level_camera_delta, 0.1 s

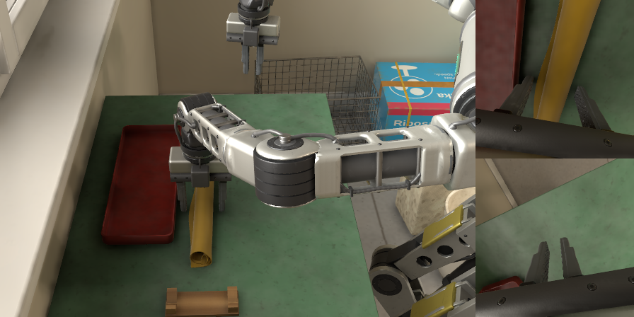R 34 739 1288, 0 100 0, 99 0 -16, 18. L -67 831 933, 0 100 0, 100 0 1, 62. Base. Camera 1631, 0 61 79, 100 0 0

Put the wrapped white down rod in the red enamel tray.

L500500500500500500460 B500500500
